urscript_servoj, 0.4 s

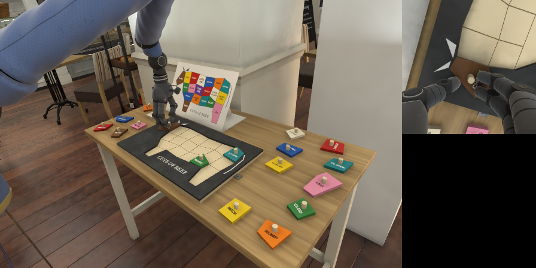R joints -21 119 0 114 -61 17 -25, 551 -632 44, -6 1 -100, -84 54 6, 27, tips 0 -27 176, 15 24 178, -15 21 178. Torso joints 564. Base. Camera -459 -751 529, 87 -2 -49, -8 -99 -10
servoj([-0.3634, 2.0699, 0.0039, 1.9898, -1.0700, 0.3029, -0.4290])
rq_move(210)
set_thumb([0.000, -0.027, 0.176])
set_index([0.015, 0.024, 0.178])
set_middle([-0.015, 0.021, 0.178])
set_torso([0.564])
set_base([0.000, 0.000, 0.0000])

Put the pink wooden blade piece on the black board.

servoj([-0.3349, 2.0864, 0.0088, 1.9963, -1.0882, 0.3302, -0.4221])
rq_move(215)
set_thumb([0.000, -0.024, 0.176])
set_index([0.015, 0.022, 0.178])
set_base([0.000, 0.000, -0.0002])
